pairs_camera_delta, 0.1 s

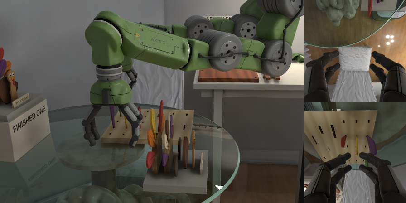R -108 -56 1591, 11 78 62, -99 2 16, 19, tips 18 -18 146, 18 18 147, -18 18 147, -18 -18 147. L -92 88 968, 3 94 33, 99 2 -15, 79, tips 18 48 147, 18 -47 147, -18 -47 147, -18 47 147. Base. Camera 651, -3 -95 -32

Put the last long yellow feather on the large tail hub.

R: position x=-4 y=+10 z=+4 rotation rx=+0.1 ry=-0.4 rz=+0.7 grip=-1 thumb thumb_x=+0 thumb_y=+1 thumb_z=+0 index index_x=+0 index_y=-1 index_z=+0 middle middle_x=+0 middle_y=-1 middle_z=+0 ring ring_x=+0 ring_y=+1 ring_z=+0 | L: position x=+0 y=+0 z=+0 grip=+1 thumb thumb_x=+0 thumb_y=-1 thumb_z=+0 index index_x=+0 index_y=-1 index_z=+0 middle middle_x=+0 middle_y=+0 middle_z=+0 ring ring_x=+0 ring_y=+0 ring_z=+0 | base forward=+0 left=+0 turn_left=+0.0
